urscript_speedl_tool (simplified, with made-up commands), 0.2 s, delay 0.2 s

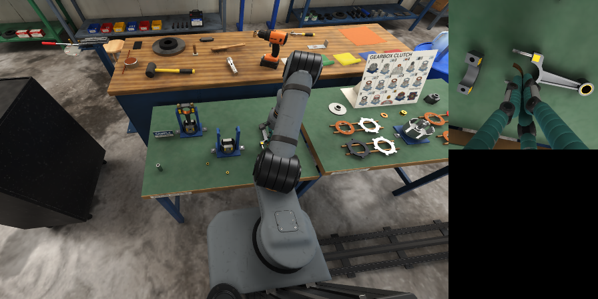R 253 803 588, -1 100 1, -92 -1 39, 4. Camera 860, 0 83 55, 100 0 0

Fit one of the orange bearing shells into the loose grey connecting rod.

speedl(in_tool([0.008, 0.016, 0.088, 0.00, -0.04, -0.02]), a=5)
rq_move(254)
